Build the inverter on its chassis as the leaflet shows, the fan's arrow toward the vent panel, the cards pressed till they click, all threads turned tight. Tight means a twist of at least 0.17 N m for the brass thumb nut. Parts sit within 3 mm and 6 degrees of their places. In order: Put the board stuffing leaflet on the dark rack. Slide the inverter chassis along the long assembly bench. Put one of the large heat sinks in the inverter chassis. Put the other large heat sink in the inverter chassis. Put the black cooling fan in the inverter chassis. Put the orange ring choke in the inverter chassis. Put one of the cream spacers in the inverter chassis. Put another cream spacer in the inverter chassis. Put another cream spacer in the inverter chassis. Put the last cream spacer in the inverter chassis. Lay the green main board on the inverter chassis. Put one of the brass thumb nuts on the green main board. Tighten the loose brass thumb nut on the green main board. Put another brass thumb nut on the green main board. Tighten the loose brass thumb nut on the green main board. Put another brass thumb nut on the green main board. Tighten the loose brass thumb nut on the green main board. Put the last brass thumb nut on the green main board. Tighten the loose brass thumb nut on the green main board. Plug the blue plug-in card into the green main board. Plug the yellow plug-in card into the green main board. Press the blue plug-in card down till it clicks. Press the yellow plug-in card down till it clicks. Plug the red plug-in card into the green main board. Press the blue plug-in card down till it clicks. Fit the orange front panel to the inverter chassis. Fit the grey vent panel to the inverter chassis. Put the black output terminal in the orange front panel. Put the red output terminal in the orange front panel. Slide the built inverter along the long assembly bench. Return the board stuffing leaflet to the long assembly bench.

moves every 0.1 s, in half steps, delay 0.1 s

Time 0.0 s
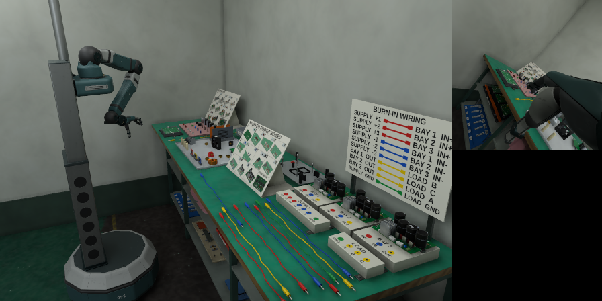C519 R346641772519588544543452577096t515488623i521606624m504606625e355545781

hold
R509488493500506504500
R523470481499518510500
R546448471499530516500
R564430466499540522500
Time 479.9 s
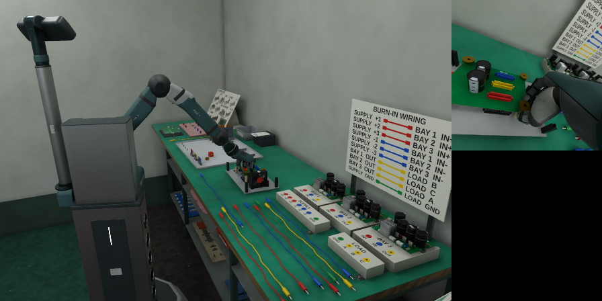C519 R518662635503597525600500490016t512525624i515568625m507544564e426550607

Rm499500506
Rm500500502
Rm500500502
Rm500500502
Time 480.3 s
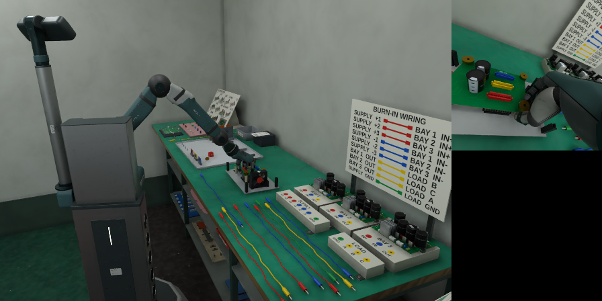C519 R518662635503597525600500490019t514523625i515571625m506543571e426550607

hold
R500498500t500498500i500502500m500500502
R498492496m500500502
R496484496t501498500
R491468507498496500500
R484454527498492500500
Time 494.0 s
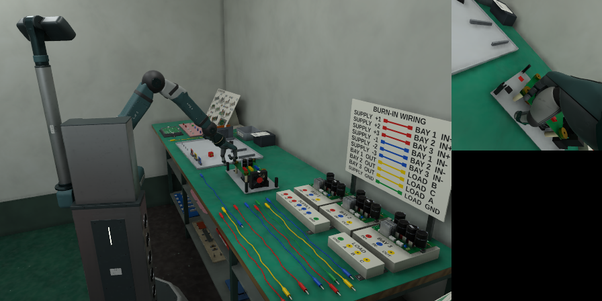C519 R497661666500600500588500547016t516524624i515567624m507543574e418547619

R534502530i500503501
R542502509500502502500i500506501
R541502489500506500500i499509501
R526502468500508500500i499509501
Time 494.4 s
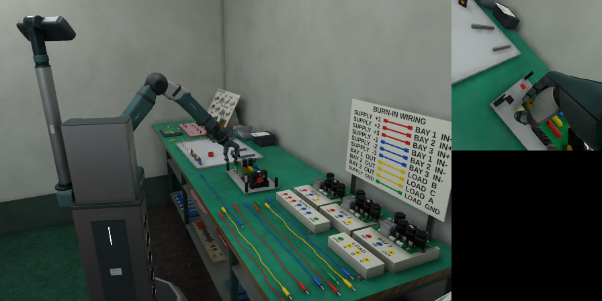C519 R502661671500600500588500548015t516524624i517564625m507543574e421550622

R507500456500506500500i498504500
R484498463500504500500i499501500
R465500478i499499500
R460500495500498500500i500497500
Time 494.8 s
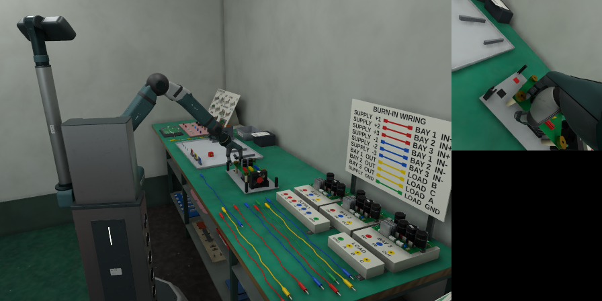C519 R504661664500600500590500544019t516524624i515574626m507543574e421549619

R463500514500494500500i501494500
R478500531500492500500i502494499
R493500546500492500500i502496499
R517502541i501500500
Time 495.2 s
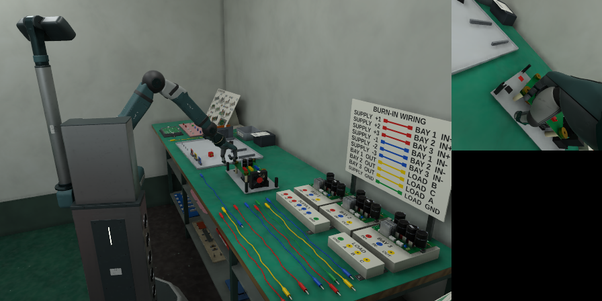C519 R497661666500600500588500547016t516524624i515566625m507543574e418547619

R534502530i500503501
R540502509500502500500i499505501
R539500489500504500500i499507502
R526500468500506500500i498507501
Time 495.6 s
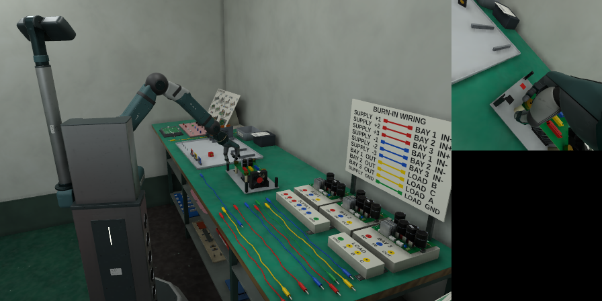C519 R503661671500600500588500548016t516524624i517567625m507543574e422551621

R507500456500508500500
R484500463
R468500476
R460502495500496500500i500497500
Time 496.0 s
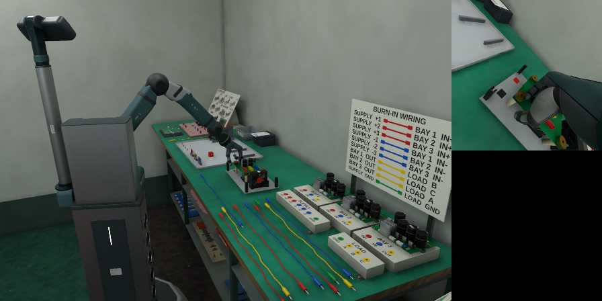C519 R503661664500600500590500544020t516524624i514575626m507543574e420548618

R461500513500494500500
R476500532500492502500i501494500
R495502544498492502500i501497500
R519502541
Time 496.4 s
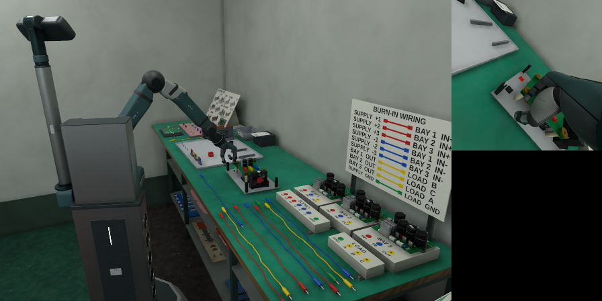C519 R497661666500600500588500547016t516524624i515567625m507543574e418547620

R534502530500498500500i500503500
R541502511500502500500i500506501
R541502489500506500500i499509501
R526500468500508500500i499509501
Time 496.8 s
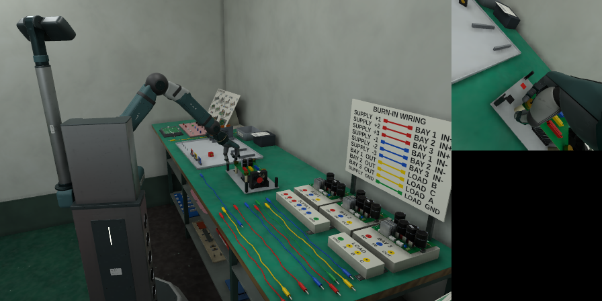C519 R502661671499600500587501549015t516524624i516564625m507543574e421550622

R507500456500508500500i498504500
R484498463
R468500476i499498500
R460502495500498500500i500497500
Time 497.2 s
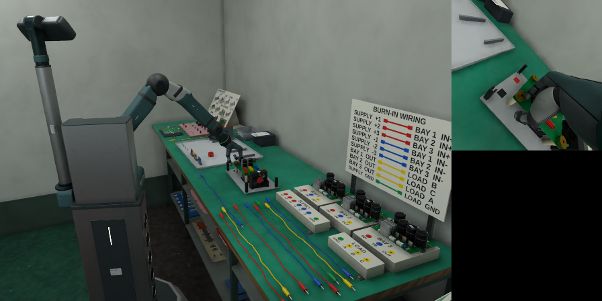C519 R504661664499600500590501544019t516524624i515574626m507543574e422549619

R463500514500494500500i501494499
R478500533500492500500
R495500544500492500500i501497500
R517502539
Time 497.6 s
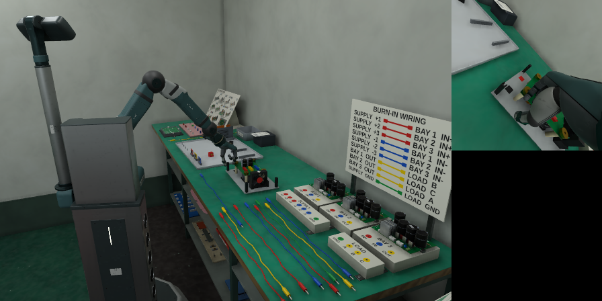C519 R497661665500600500588500547016t516524624i515568625m507543574e418547619

R532502530i501504501
R525502518i500507501
R513502509i499509501
Ri499506501
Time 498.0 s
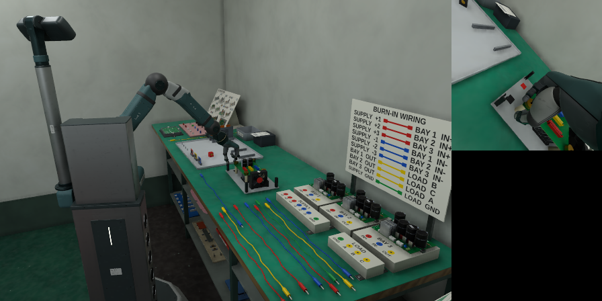C519 R501661672499600500587500549016t516524624i516567625m507543574e421550622

R502498500
Ri499500500
R515500491500502500500i500498500
R527500482500504500500
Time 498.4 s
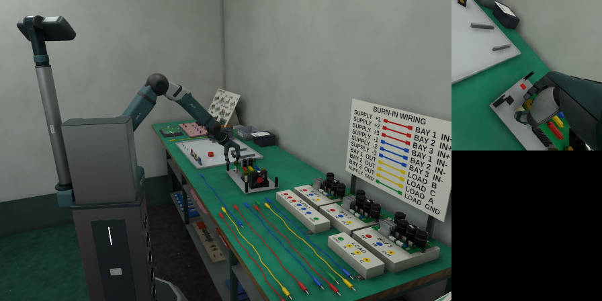C519 R502661672499600500587500549019t516524624i515572626m507543574e421550622

R520500469500506500500
R503500462500506500500i500497499
R482500465500504500500
R466500474i500496499
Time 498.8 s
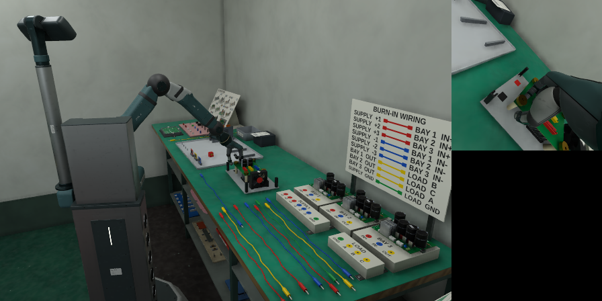C519 R505661666500600500589500545019t516524624i515573626m507543574e422550620

R458500493500498500500
R461500513500494500500i501494499
R476500532500492500500i501495500
R495502542500492500500
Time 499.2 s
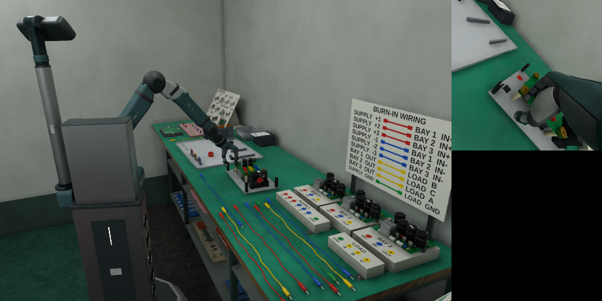C519 R498661664500600500589500546017t516524624i515569625m507543574e418547618

R517502539
R532500528i500503501
R540500509500502500500i499506501
R539500489500506500500i499509501
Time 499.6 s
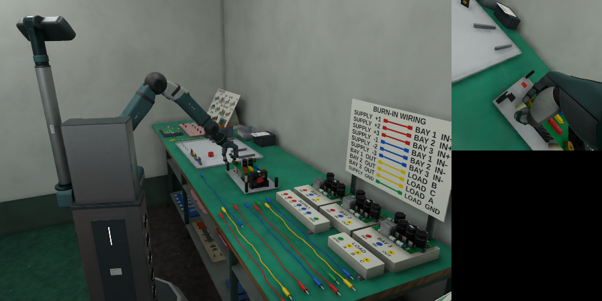C519 R500661671500600500587500549014t516524624i516562624m507543574e420549621

R524500468500508500500i498509501
R507500456500508500500
R485500461i499501500
R466500476i500499500
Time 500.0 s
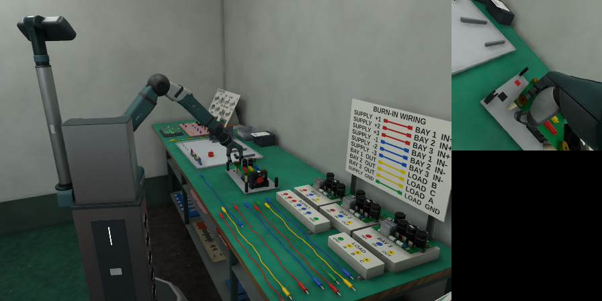C519 R505661665500600500590500544019t516524624i515573626m507543574e422549619

R460500495500498500500i500497499
R463500514500494502500i501494499
R478500533500492502500
R493500546500492500500i501497500
